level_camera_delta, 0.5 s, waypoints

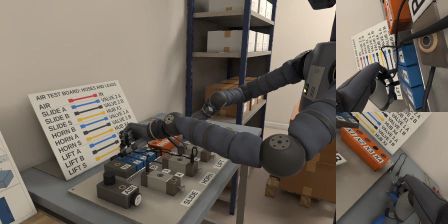R 108 410 1053, -2 100 0, -94 -2 35, 13, tips 17 27 106, 17 66 107, 6 44 74, -10 40 66, -22 39 60. L -162 338 765, -81 53 -26, 32 3 -95, 0, tips 16 -35 106, 18 -55 110, 7 -46 62, -10 -44 56, -22 -42 51. Base. Camera 1251, 0 25 97, 100 0 0

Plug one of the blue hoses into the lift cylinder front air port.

R498505501500500498501t500500500i500501501m500500500r500500500l500500500 L499518495498499498499t505479487i505522483m500500500r500501500l501501500 B500500501
